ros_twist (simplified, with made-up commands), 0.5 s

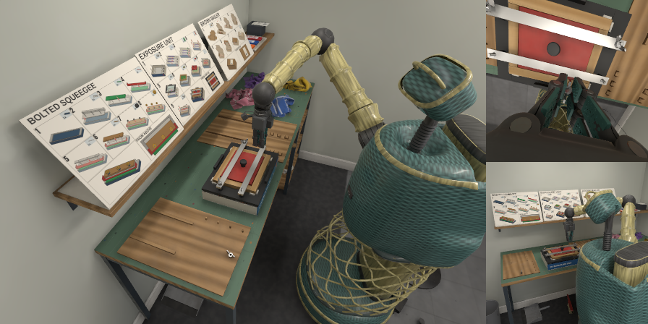R 587 -164 228, 0 1 -100, -32 -95 -1, 12. Camera 602 747 937, 4 -74 -68, -100 -8 2

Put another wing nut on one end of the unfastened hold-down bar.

twist: {linear: {x: -0.038, y: -0.177, z: -0.057}, angular: {x: -0.01, y: 0.00, z: 0.09}}
gripper: {position: 0.000}
